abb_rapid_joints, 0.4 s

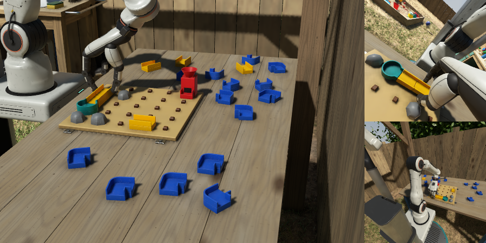R joints 2 6 122 -37 107 143, 354 -44 42, 1 -1 -100, -100 -3 -1, 27, tips 21 33 176, 21 99 178, 9 63 94, -14 58 83, -31 57 75. Torso joints 388. Base. Camera 970 -1284 545, -26 87 -42, 96 28 -1
MoveAbsJ [2.4,6.0,122.0,-36.8,107.1,142.9], vmax, fine, tool0;
g_MoveTo 26.6;
Set_thumb [21.5,33.1,176.4];
Set_index [21.4,99.2,177.8];
Set_middle [9.4,62.8,94.4];
Set_ring [-14.2,58.3,82.8];
Set_little [-30.6,56.7,75.2];
Set_torso [388.3];
Set_base [0.0,0.0,0.0];

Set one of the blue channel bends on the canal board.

MoveAbsJ [-5.7,6.6,115.9,-44.2,115.0,133.9], vmax, fine, tool0;
g_MoveTo 26.9;
Set_thumb [21.6,32.7,176.4];
Set_index [21.4,99.1,177.8];
Set_middle [8.4,61.9,104.1];
Set_ring [-14.4,57.7,90.8];
Set_little [-30.0,56.0,81.5];
Set_base [-0.1,-0.3,0.0];
